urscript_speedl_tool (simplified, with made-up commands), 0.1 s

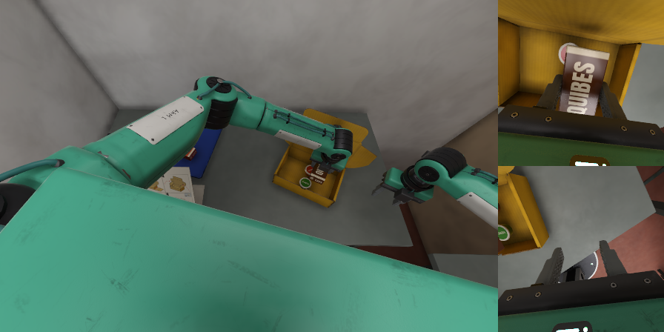R 441 620 233, -1 100 1, 87 1 -49, 55. L 279 684 379, 9 98 17, 88 0 -47, 54. Base. Camera 817, 0 87 49, 100 0 0

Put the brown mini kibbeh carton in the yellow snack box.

right: speedl(in_tool([-0.001, 0.004, 0.000, 0.00, 0.00, 0.00]), a=5)
right: rq_move(127)
left: speedl(in_tool([-0.042, 0.076, 0.222, 0.00, 0.00, 0.00]), a=5)
left: rq_move(134)
set_base([0.000, 0.000, 0.00])
